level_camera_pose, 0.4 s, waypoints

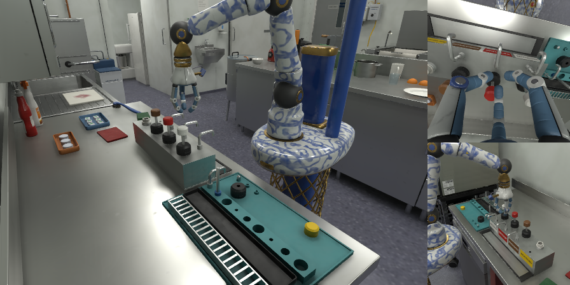R -107 308 934, -1 100 0, 26 0 -96, 24, tips 0 -20 146, 17 10 147, -17 10 146. Base. Camera 1429, 0 43 90, 100 1 0
R473577483499600500526500404024t500500500i500500500m500500500 B500500500

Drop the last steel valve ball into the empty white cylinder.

R504589459500600499539499408024i500500499
